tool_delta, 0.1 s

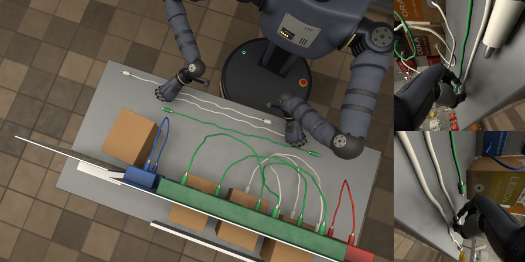R -187 1332 393, -70 67 25, -33 0 -94, 4, tips 15 33 124, 16 60 125, 6 44 70, -10 40 62, -21 40 56. L 410 1333 179, 70 67 -26, 34 0 94, 5, tips 15 -32 124, 16 -61 125, 6 -44 69, -10 -40 61, -21 -39 55. Base. Camera 1345, -2 99 16, 100 2 0

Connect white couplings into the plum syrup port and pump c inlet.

R502500501500500500496t501514495i502486495m500500498r500500498l501501499 L502499502500500500495t500495499i501503499m500500497r500500498l501500499 B500500500
